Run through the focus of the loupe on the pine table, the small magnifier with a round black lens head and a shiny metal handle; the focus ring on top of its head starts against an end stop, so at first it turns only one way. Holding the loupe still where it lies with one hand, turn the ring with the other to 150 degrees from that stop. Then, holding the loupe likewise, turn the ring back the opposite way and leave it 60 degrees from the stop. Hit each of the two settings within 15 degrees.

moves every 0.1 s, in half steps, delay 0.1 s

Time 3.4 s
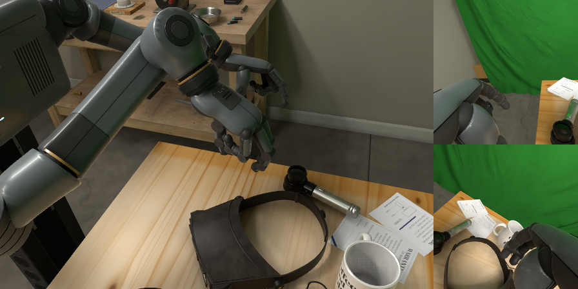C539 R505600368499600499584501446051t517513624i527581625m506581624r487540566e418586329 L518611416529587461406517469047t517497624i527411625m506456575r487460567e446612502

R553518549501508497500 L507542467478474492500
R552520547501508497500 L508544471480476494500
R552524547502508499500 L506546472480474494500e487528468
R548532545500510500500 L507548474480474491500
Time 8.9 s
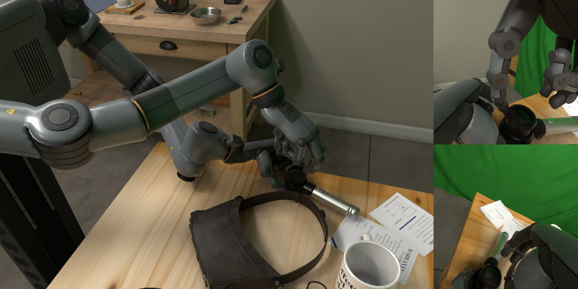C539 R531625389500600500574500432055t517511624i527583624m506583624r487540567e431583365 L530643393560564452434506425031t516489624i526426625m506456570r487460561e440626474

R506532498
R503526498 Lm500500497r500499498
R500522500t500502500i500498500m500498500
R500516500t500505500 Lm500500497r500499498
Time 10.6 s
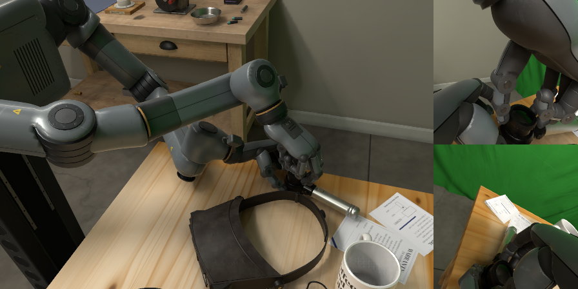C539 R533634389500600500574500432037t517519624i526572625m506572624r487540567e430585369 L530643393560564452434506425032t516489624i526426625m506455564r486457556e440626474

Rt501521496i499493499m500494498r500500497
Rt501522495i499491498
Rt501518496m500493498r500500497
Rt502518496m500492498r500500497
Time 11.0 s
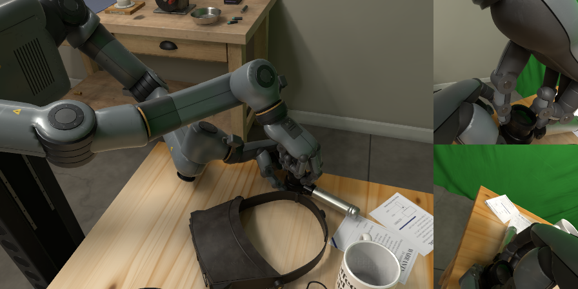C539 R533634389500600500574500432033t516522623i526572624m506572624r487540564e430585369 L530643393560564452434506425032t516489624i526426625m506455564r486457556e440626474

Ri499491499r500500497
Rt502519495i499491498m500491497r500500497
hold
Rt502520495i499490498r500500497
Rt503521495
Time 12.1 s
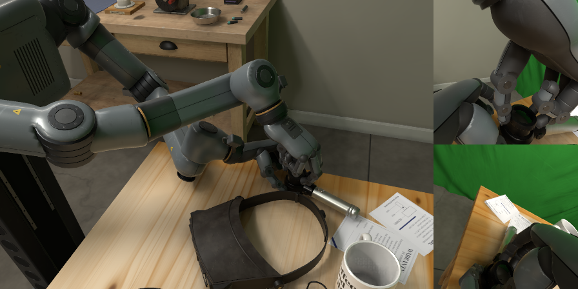C539 R533634389500600500574500432033t517522623i526571624m506571624r487542557e430585369 L530643393560564452434506425032t516489624i526426625m506455564r486457556e440626474

R499498498500478500500i499488497
R499498498500460500500t503525493m500489496
R499498498500446500500t503526492
R499498498502438499500e491506434
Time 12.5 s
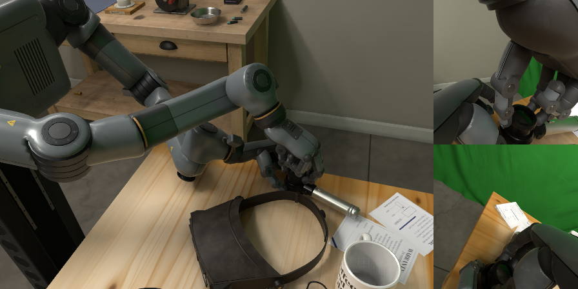C539 R533634389499600499589500455033t517522623i526571624m506571624r486542556e429588359 L530643393560564452434506425032t516489624i526426625m506455564r486457556e440626474

R500496500502434499500
R500496500502436499500
R500498500502436499500
R500496500500434500500
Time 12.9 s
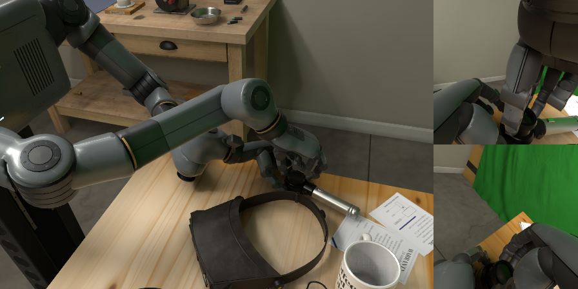C539 R533634389500600500600500503033t517522623i526572624m506571624r486542556e427588349 L530643393560564452434506425032t517489624i526426625m506455564r486457556e440626474

R500496500500434500500
R502496499502442499500
R500496500502454499500
R501496502500470500500
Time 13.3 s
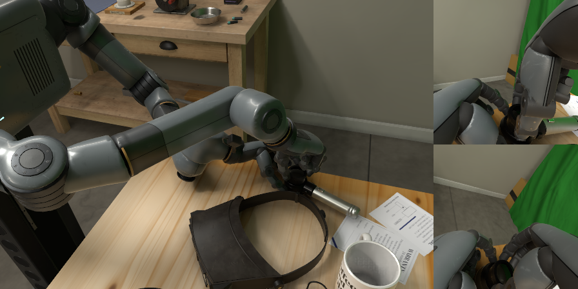C539 R533634389500600500591500541033t517522623i526572624m506571624r486542556e427587347 L530643393560564452434506425032t517489624i526426625m506455564r486457556e440626474

R501496502500486500500
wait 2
Rt502519495i499490498m500491497
R500498500t501507499i500497499m500497499
Rt500499500i500501500m500501500
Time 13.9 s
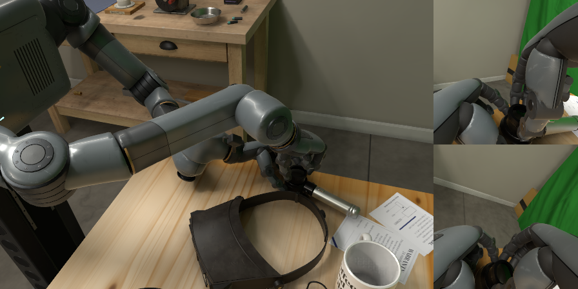C539 R533634389500600500587500550033t517522623i526572624m506571624r486542556e427586348 L530643393560564452434506425032t517489624i526426625m506455564r486457556e440626474

Rt500499500i500502500
Rt500499500i500502500m500502500
Rt500499500i500502500m500503500
Rt500495500i500505500m500505500r500499502
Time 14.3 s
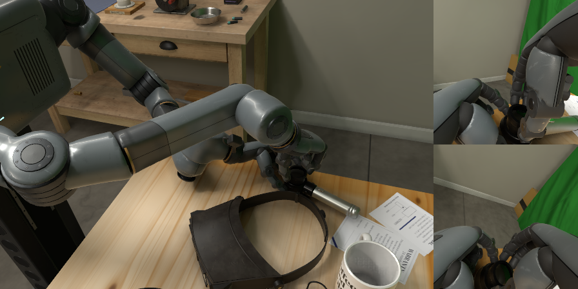C539 R533634389500600500587500550038t517519624i526574624m506573624r486542556e427585348 L530643393560564452434506425032t517489624i526426625m506455564r486457556e440626474

Ri500503500r500499505
Rr500499505
Rt500499500i500501500r500499505
Rt500501500r500499505
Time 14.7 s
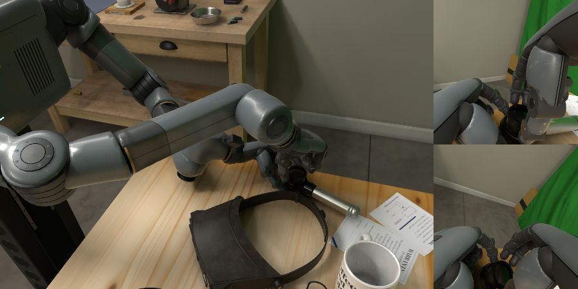C539 R533634389500600500587500550046t517515624i526577624m506578624r487541561e427585348 L530643393560564452434506425032t517489624i526426625m506455564r486457556e440626474

Rr500499505
R500500500501504502500
R500500500501520502500
R498500501498540501500
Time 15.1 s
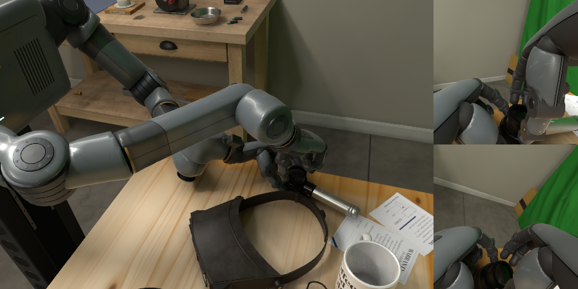C539 R533634389500600500588500547046t517516624i526578624m506578624r487540566e427586348 L530643393560564452434506425032t517489624i526426625m506455564r486457556e440626474

R497500499498562501500
R499500498500578500500e500508507
R500500500500584500500
R501500502500584500500
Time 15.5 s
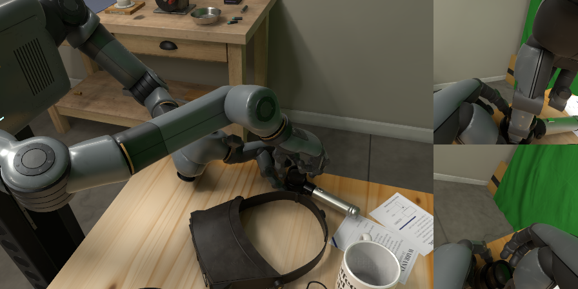C539 R533634389499600500600501499045t517516624i526578624m506578624r487540566e427588350 L530643393560564452434506425032t516489624i526426625m506455564r486457556e440626474

R501502502498586501500
R501502502498584501500t500503500i500498500m500498500
R498502501498570501500t500505500i500496500m500496500
R498502501498552501500m500496500e510472570
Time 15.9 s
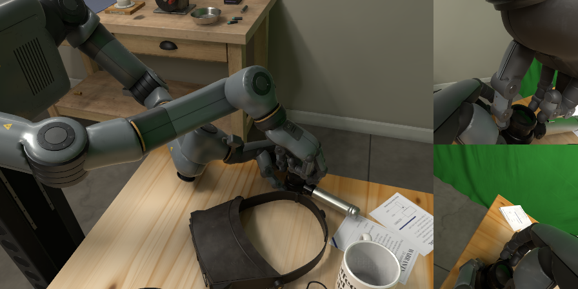C539 R533634389500600500580500440044t517517624i526577624m506577624r487540566e430586367 L530643393560564452434506425032t516489624i526426625m506455564r486457556e440626474

R498500501498528501500t499504500i500496500m500496500
Rt499504500i500496500m500496500
Rt500499500i500496500m500496500
R499500498500500500500t500501500i500501500m500500501
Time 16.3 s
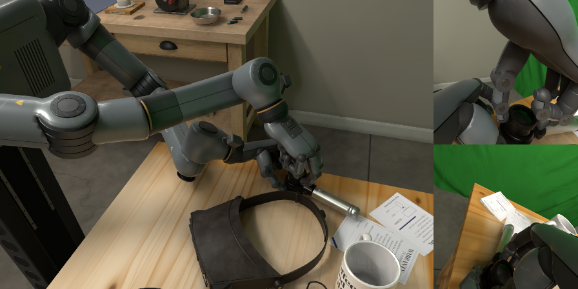C539 R533634389500600500568500427036t517520624i526573624m506573624r487540566e431583372 L530643393560564452434506425032t516489624i526426625m506455564r486457556e440626474

Rt501511498i500497500m500497499r500500499e502492496
R500500500500498500500t502522495i499493499m500492497r500500497
R500500500500484500500t502527492i499488497m500488495e501494464
R499498498500466500500t502525493r500500497
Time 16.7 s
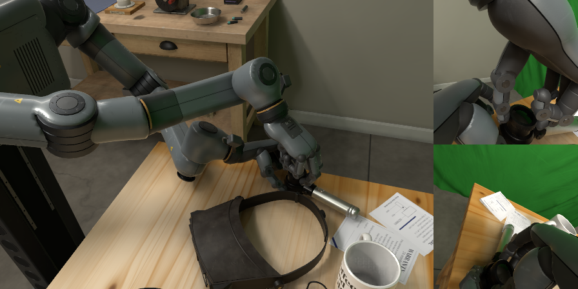C539 R533634389500600500570500428033t517522623i526572625m506572624r487540565e431582369 L530643393560564452434506425032t516489624i526426625m506455564r486457556e440626474

R501498497502450499500t502526493i499486497m500487496r500500497
R501496497502438499500i499487497
R499496498500432500500r500500497
R500496500502430499500t502526492r500500497
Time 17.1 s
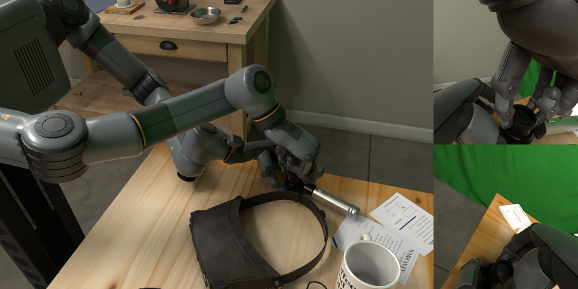C539 R533634389500600500589500455032t517523624i526572624m506571624r487540562e430583356 L530643393560564452434506425032t517489624i526426625m506455564r486457556e440626474

R500496500502430499500
R500496500502430499500r500501498
R500496500502430499500
R500496500502434499500
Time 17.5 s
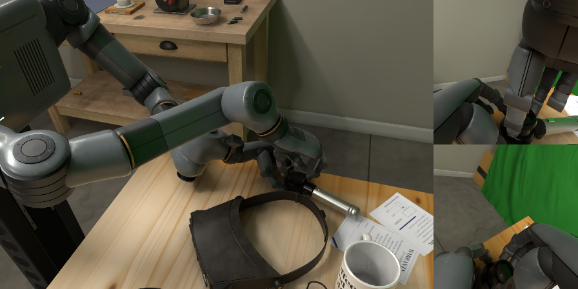C539 R533634389500600500600500507032t517523624i526572624m506571624r487540559e427584346 L530643393560564452434506425032t517489624i526426625m506455564r486457556e440626474

R501496502500446500500r500501499
R501496502500458500500
R500496500500476500500
R500496500
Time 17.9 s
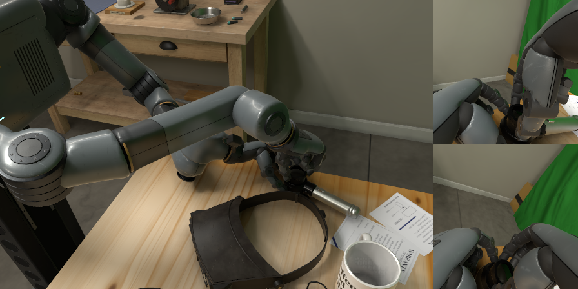C539 R533634389500600500587500548032t517523624i526572624m506571624r487542557e428582347 L530643393560564452434505425032t517489624i526426625m506455564r486457556e440626474

hold
hold
R500498500500518500500
R500498500500538500500
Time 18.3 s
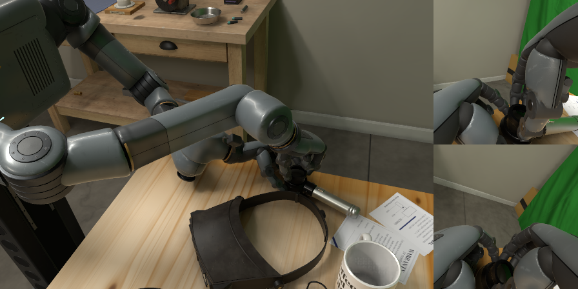C539 R533634389500600500588500548032t517523624i526572624m506571624r487542557e428583346 L530643393560564452434505425032t517489624i526426625m506455564r486457556e440626474

R500498500500556500500
R500498500498570501500e499504506
R500498500498574501500
R500498500500576500500
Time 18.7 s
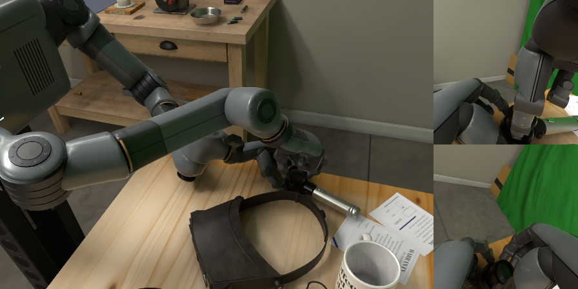C539 R533634389500600500600500505032t516523624i526572624m506571624r487542557e428584348 L530643393560564452434506425032t517489624i526426625m506455564r486457556e440626474

R500498500500576500500e513496546
R500500500500578500500
R500500500498576501500
R500500500499572503500
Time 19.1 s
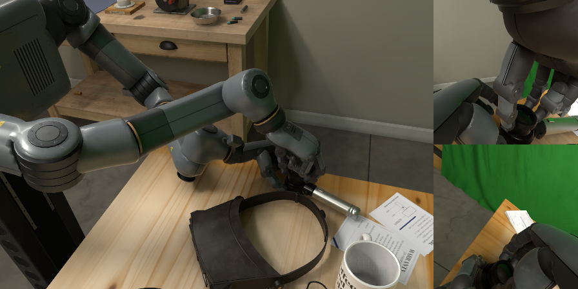C539 R533634389500600500586500449032t516523623i526572624m506571624r487542557e431583361 L530643393560564452434506425032t517489624i526426625m506455564r486457556e440626474

R498502501499560503500e507474603
R498504501498544501500e500472603
R499502498497526499500
hold
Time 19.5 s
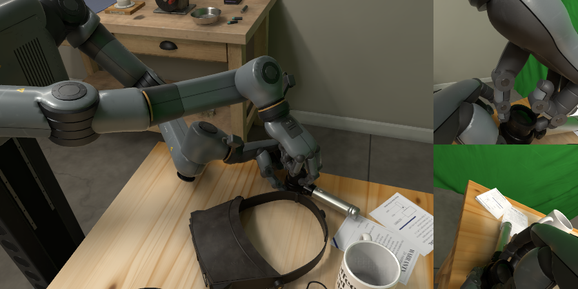C539 R533633389500600500558500419032t516523623i526572624m506572624r487542557e431579382 L529643393560564452434506425032t517489624i526426625m506455564r486457556e440626474

hold
hold
Rt502516497i499492499m500492498
Rt500503500i500499500m500499500
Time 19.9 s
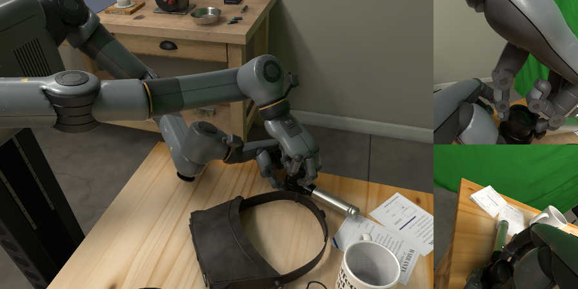C539 R533633389500600499557500418033t517522624i526572625m506572624r487542557e431579383 L529643393560564452434506425032t516489624i526426625m506455564r486457556e440626474

Rt500499500i500501500m500501500
Rt500499500i500502500m500502500
R500502500t500499500i500502500m500502500
Rt500498500i500502500m500503500
Rt500492500i501507500m500507500r500499503
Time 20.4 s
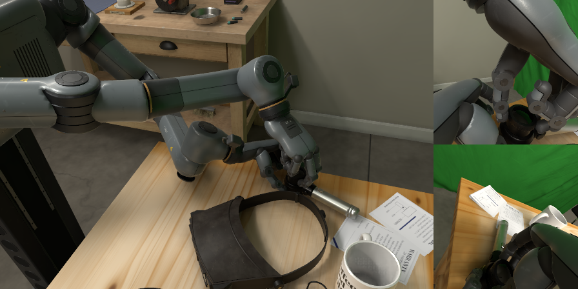C539 R533634389500600499557500418038t516520624i526574625m506574625r487542557e430579383 L529643393560564452434506425032t516489624i526426625m506455564r486457556e440626474

Rt500491499m500506500r500499505
Rt500495500i500504500r500498506
Rr500499506
Lt502489499i499511498
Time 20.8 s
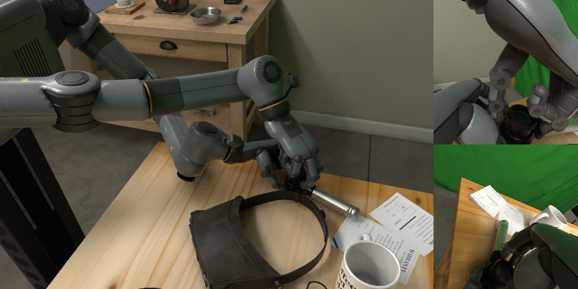C539 R533634389500600499557500418051t516512624i527580625m506580625r487540563e430579383 L529643393560564452434506425032t516489624i526426625m506455564r486457556e440626474

Rr500500503 Lt500498500i500502500
Re503494493 Lt500501500i500499500
Lt500501500i500498500
Rt500501500 Lt500502500i500498500
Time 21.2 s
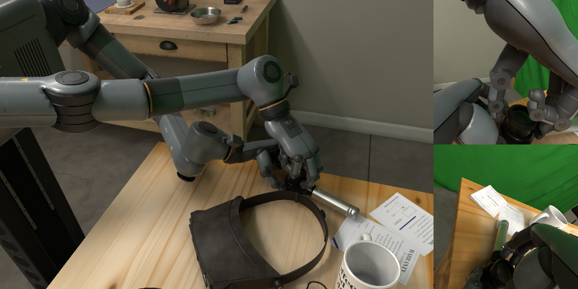C539 R533634389500600499557500418051t516513624i527580625m506580625r487540566e431578383 L530643393560564452434506425034t516490624i526425625m506455564r486457556e440626474

Lt500502500i500498500
Lt500507500i501491500m500501503r500501503
Lt500511500i501487500m500500506r500502506
Lt501511500i501489500m500500506r500503507
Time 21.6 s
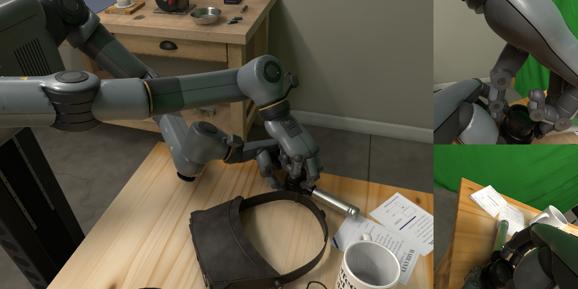C539 R533634389500600499557500418050t517513624i527580625m506580625r487540566e431578383 L530643393560564452434506425041t516494624i527419625m506455565r487458558e440626474

Lt501509499m500500506r500502506
Lt500502500m500501505r500501505
Lt500496500m500501504r500500503
R500494500 Lt500493500m500500503
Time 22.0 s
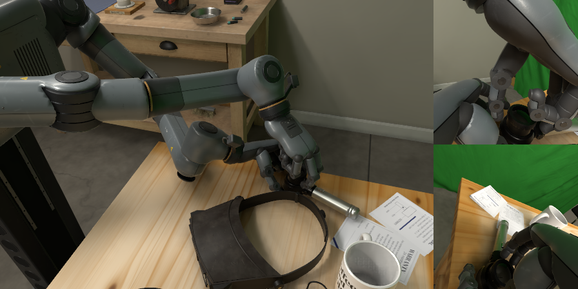C539 R533634389500600499557500418050t517513624i527580625m506580625r487540566e431578383 L530643393560564452434506425054t517504623i527411625m506456572r487460565e440626474

R500476500e507478474 Lt500494500
R500454500t500496500i500505500m500504500e511462462 L495496503m500500501r500500501
R497436499t500490500i501510500m500510500e512454466 L485486514
R497424502t500489500i501511500m500511500e509446477 L474474526
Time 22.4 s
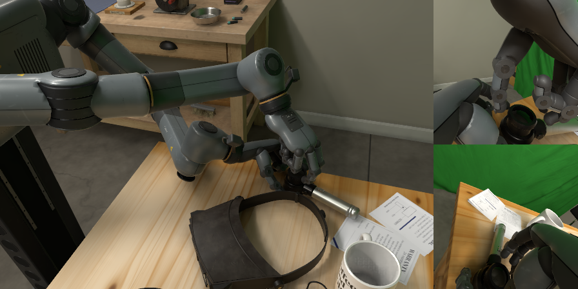C539 R533627389500600499557499418053t516512624i527582625m506582625r487540566e433571376 L529642394560564452434506425048t517497624i527411625m506456575r487460566e440627476

R498418504e505444490 L462462537e493504519
R498426504e500456500 L452452536t500504500i501497500e482508535
R499440503 L448448526e482506528
R500458500 L449444516t500503500e489504516
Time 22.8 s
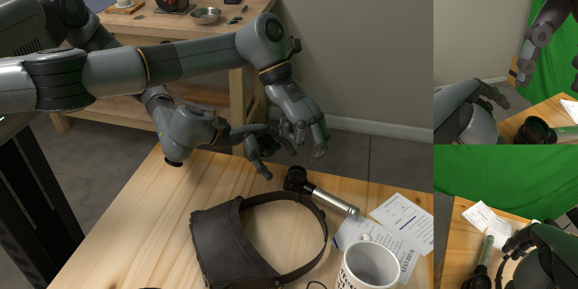C539 R533610390500600499557499418072t516502624i528591625m506591625r487540566e433561375 L520633401560564452434506425050t517499624i528409625m506456575r487460567e436628483

R500482500 L448442512501500502500
L452446510i500499500
L460456509
L473470506
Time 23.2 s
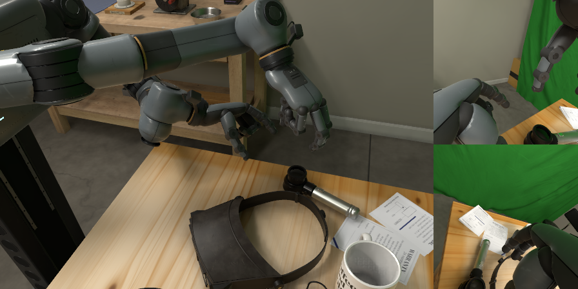C539 R533606390500600500557500418073t516502624i528591625m506591625r487540566e433560375 L510622404560564452434505425053t517501624i528408625m506456575r487460567e435629484

L487486501
R500500500
hold
hold
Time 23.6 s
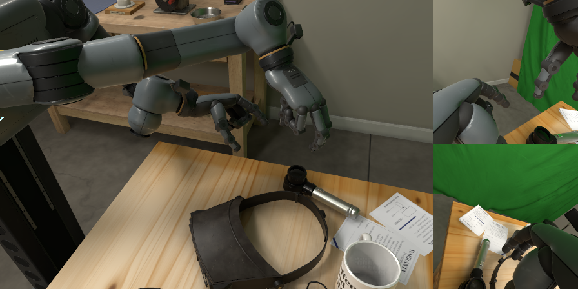C539 R533606390500600500557500418073t516502624i528591625m506591625r487540566e433560375 L506618405560564452434506425053t517501624i528407625m506456575r487460567e434629484

hold
hold
hold
hold
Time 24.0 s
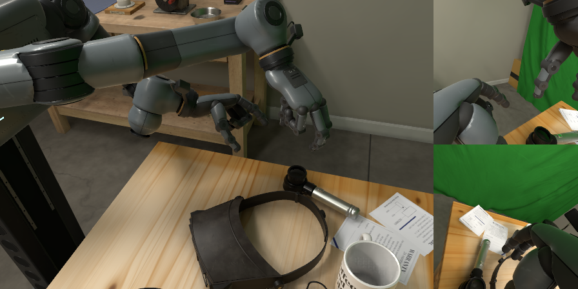C539 R533606390500600500557500418073t516502624i528591625m506591625r487540566e433560375 L506618405560564452434506425053t517501624i528407625m506456575r487460567e434629484

hold
hold
hold
hold
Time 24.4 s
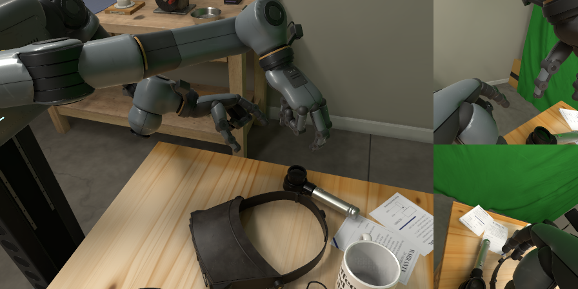C539 R533606390500600500557500418073t516502624i528591625m506591625r487540566e433560375 L507618405560564452434506425053t517501624i528407625m506456575r487460567e434629484

done
